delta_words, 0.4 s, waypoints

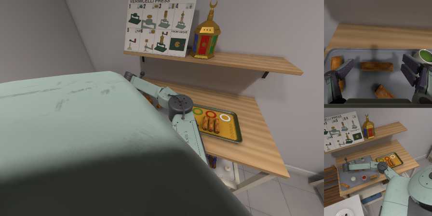R -102 456 734, 34 65 67, 92 -9 -38, 114. Base. Head 58 42. Camera 514, 0 67 74, 100 0 0

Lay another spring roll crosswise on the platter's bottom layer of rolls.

R right 1 down 2 B500500500
